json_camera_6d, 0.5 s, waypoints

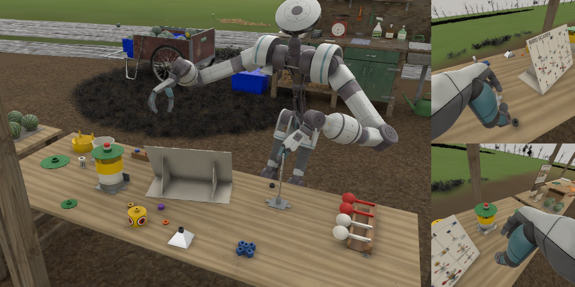R -283 -183 2014, 5 100 9, -99 6 -13, 50, tips 21 23 153, 30 93 154, 6 93 154. L 317 71 1858, -38 71 60, 50 -39 78, 20, tips 24 -30 133, 25 -86 135, 9 -54 93. Base. Camera 1085, 1 -89 -45
{"right": {"position": [-0.283, -0.183, 2.014], "rotation": [0.133, 0.081, -0.988, -0.990, 0.058, -0.129], "gripper": 0.050, "thumb": [0.021, 0.023, 0.153], "index": [0.030, 0.093, 0.154], "middle": [0.006, 0.093, 0.154]}, "left": {"position": [0.317, 0.071, 1.858], "rotation": [-0.783, -0.588, 0.205, 0.496, -0.390, 0.776], "gripper": 0.020, "thumb": [0.024, -0.030, 0.133], "index": [0.025, -0.086, 0.135], "middle": [0.009, -0.054, 0.093]}, "base": [0.000, 0.000, 0.000]}

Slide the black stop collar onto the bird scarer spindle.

{"right": {"position": [-0.283, -0.183, 2.014], "rotation": [0.133, 0.081, -0.988, -0.990, 0.058, -0.129], "gripper": 0.050, "thumb": [0.021, 0.023, 0.153], "index": [0.030, 0.093, 0.154], "middle": [0.006, 0.094, 0.154]}, "left": {"position": [0.294, 0.198, 1.962], "rotation": [-0.689, -0.650, 0.320, 0.642, -0.343, 0.686], "gripper": 0.020, "thumb": [0.024, -0.030, 0.133], "index": [0.025, -0.086, 0.135], "middle": [0.009, -0.054, 0.093]}, "base": [0.000, 0.000, 0.000]}
